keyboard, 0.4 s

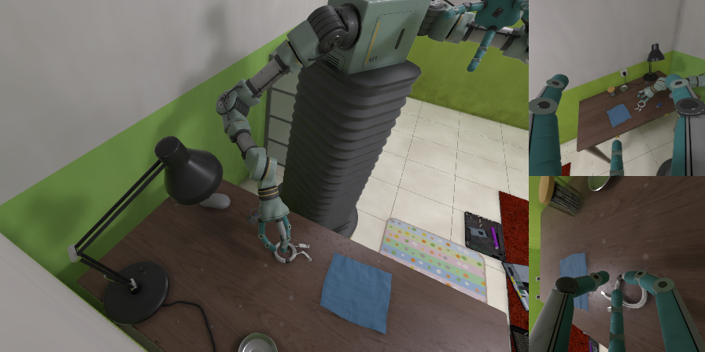R 82 706 395, 26 74 -62, -28 67 69, 26, tips 0 -21 146, 18 11 147, -18 11 147. L 500 180 648, -65 29 -70, -76 -26 59, 142, tips 0 82 147, 71 -41 147, -71 -41 147. Camera 773, 3 72 69, 100 -5 0

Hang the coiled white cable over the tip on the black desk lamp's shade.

R> a6 f28 w1 z2 index 0 -1 -1
